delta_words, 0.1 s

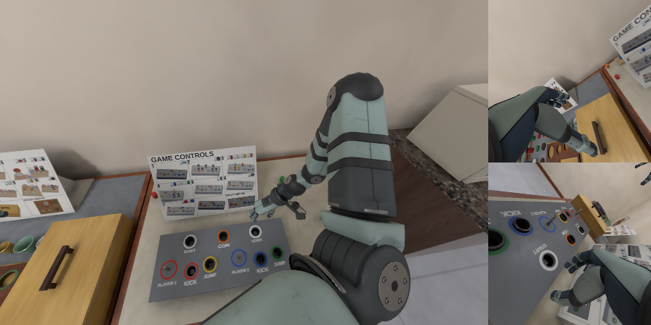R 70 616 252, -1 100 -1, -98 -1 -21, 45, tips 12 11 105, 20 68 106, 6 67 105, -8 34 55. L -477 322 92, -1 100 0, 50 1 -87, 81, tips 13 10 103, 18 -89 104, 3 -89 105, -11 -90 102. Base. Head -30 49. Camera 1518, 0 76 65, 100 0 0

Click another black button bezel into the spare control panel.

R right 49 down 9 away 30 cw 9 open 1t500500500i500500500m500499500r500500501 L right 0 tipaway 0 B500500500
